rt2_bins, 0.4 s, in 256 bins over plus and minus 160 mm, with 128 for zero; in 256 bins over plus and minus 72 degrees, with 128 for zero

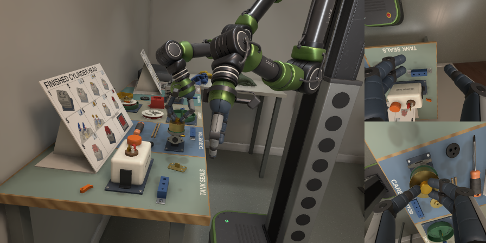R 478 170 118, 8 -3 -100, 98 -19 8, 11, tips 0 -15 143, 12 13 145, -12 12 145. L 370 502 177, 0 0 -100, 17 99 0, 68, tips 0 43 145, 12 -42 147, -12 -42 147. Base. Camera 443 1056 426, 2 -94 -34, -99 -5 9

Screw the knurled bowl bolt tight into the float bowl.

0 130 128 128 128 128 43 255 128 130 127 128 126 127 128 126 127 128 128 128 128 128 128 116 128 128 128 128 128 128 128 128 128 128 128 128
